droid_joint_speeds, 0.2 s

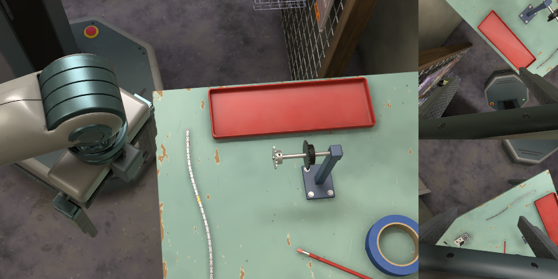R joints 116 56 -100 104 -73 98 -132, 561 -355 338, 0 0 -100, 0 100 0, 128. L joints 110 29 -92 89 -73 98 -119, 631 142 352, 0 0 -100, 0 -100 0, 128. Torso joints 712. Camera 784 -501 1083, -19 33 -92, 85 53 1

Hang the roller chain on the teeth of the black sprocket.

[0.00, 0.00, 0.00, 0.00, 0.01, 0.00, 0.01, 0.31, 0.00, 0.00, 0.00, 0.00, 0.01, 0.01, 0.01, 0.00, 0.000]
